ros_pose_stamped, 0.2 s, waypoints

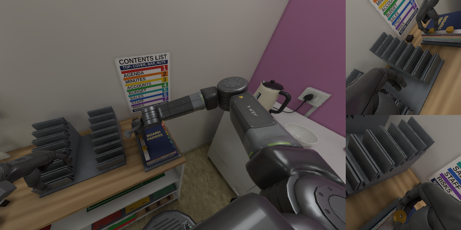R 496 -39 78, 0 0 -100, 91 41 0, 17, tips 14 29 124, 25 62 126, 6 62 125, -10 43 56, -22 42 51. L 379 258 162, 0 0 -100, -86 50 0, 62, tips 15 -8 124, 24 -85 125, 6 -85 125, -10 -41 66, -21 -39 60. Base. Camera 76 -34 580, 67 -31 -67, -41 -91 1
right_pose: {position: {x: 0.4962, y: -0.0388, z: 0.0780}, orientation: {x: 0.542, y: 0.840, z: 0.001, w: 0.001}}
right_gripper: {position: 0.0173}
right_thumb: {thumb_x: 0.0140, thumb_y: 0.0292, thumb_z: 0.1244}
right_index: {index_x: 0.0249, index_y: 0.0616, index_z: 0.1259}
right_middle: {middle_x: 0.0062, middle_y: 0.0615, middle_z: 0.1246}
right_ring: {ring_x: -0.0098, ring_y: 0.0434, ring_z: 0.0557}
right_little: {little_x: -0.0216, little_y: 0.0416, little_z: 0.0511}
left_pose: {position: {x: 0.3789, y: 0.2580, z: 0.1623}, orientation: {x: 0.499, y: -0.867, z: 0.000, w: 0.002}}
left_gripper: {position: 0.0618}
left_thumb: {thumb_x: 0.0149, thumb_y: -0.0084, thumb_z: 0.1245}
left_index: {index_x: 0.0239, index_y: -0.0852, index_z: 0.1254}
left_middle: {middle_x: 0.0065, middle_y: -0.0852, middle_z: 0.1254}
left_ring: {ring_x: -0.0098, ring_y: -0.0406, ring_z: 0.0656}
left_little: {little_x: -0.0214, little_y: -0.0393, little_z: 0.0597}
base: {forward: 0.0000, left: 0.0000, turn_left: 0.000}

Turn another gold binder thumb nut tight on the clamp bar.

right_pose: {position: {x: 0.4965, y: -0.0389, z: 0.0781}, orientation: {x: 0.628, y: 0.778, z: 0.000, w: 0.001}}
right_gripper: {position: 0.0024}
right_thumb: {thumb_x: 0.0240, thumb_y: 0.0526, thumb_z: 0.1162}
right_index: {index_x: 0.0219, index_y: 0.0491, index_z: 0.1217}
right_middle: {middle_x: 0.0060, middle_y: 0.0525, middle_z: 0.1203}
right_ring: {ring_x: -0.0099, ring_y: 0.0437, ring_z: 0.0554}
right_little: {little_x: -0.0211, little_y: 0.0412, little_z: 0.0515}
left_pose: {position: {x: 0.3789, y: 0.2581, z: 0.1622}, orientation: {x: 0.499, y: -0.867, z: -0.001, w: 0.002}}
left_gripper: {position: 0.0621}
left_thumb: {thumb_x: 0.0150, thumb_y: -0.0083, thumb_z: 0.1244}
left_index: {index_x: 0.0239, index_y: -0.0854, index_z: 0.1254}
left_middle: {middle_x: 0.0065, middle_y: -0.0854, middle_z: 0.1255}
left_ring: {ring_x: -0.0099, ring_y: -0.0406, ring_z: 0.0651}
left_little: {little_x: -0.0210, little_y: -0.0391, little_z: 0.0591}
base: {forward: -0.0001, left: 0.0002, turn_left: 0.000}
